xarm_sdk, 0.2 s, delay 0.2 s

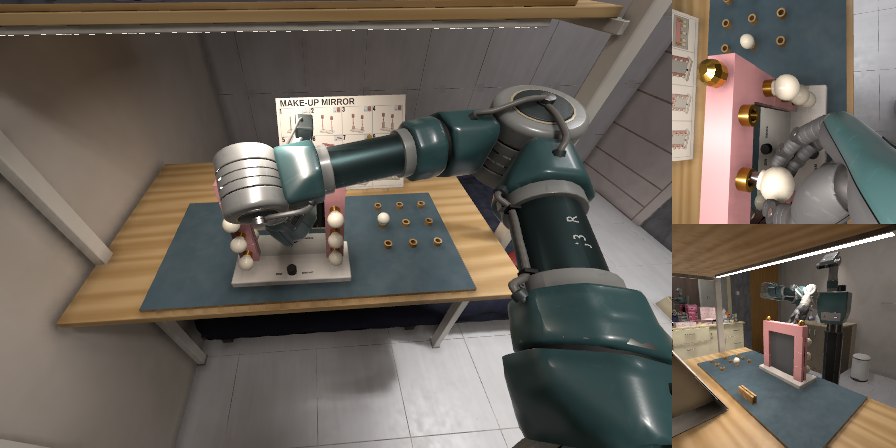R 533 -41 249, 83 25 -50, -22 -68 -71, 26, tips 14 23 124, 24 64 125, 6 64 125, -10 43 56, -22 42 51. Base. Head -17 45. Camera 130 -26 591, 68 -21 -70, -29 -96 0
arm.set_servo_cartesian([532.8, -40.5, 249.2, -125.1, -30.4, -53.5])
arm.set_gripper_position(233)
arm.move_thumb(14.2, 23.0, 124.1)
arm.move_index(23.9, 64.4, 125.0)
arm.move_middle(6.0, 64.3, 125.1)
arm.move_ring(-10.1, 43.4, 55.7)
arm.move_little(-21.9, 41.8, 51.0)
base.move(0.0, 0.0, 0.0)
head.move(-17.2, 44.7)

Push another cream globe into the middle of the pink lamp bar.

arm.set_servo_cartesian([524.7, -40.2, 249.2, -125.0, -30.5, -53.7])
arm.set_gripper_position(103)
arm.move_thumb(16.5, 36.4, 121.2)
arm.move_index(22.8, 59.1, 123.9)
arm.move_middle(6.0, 59.2, 123.4)
arm.move_ring(-10.4, 43.0, 55.8)
arm.move_little(-21.3, 41.1, 50.9)
base.move(0.2, -0.1, 0.0)
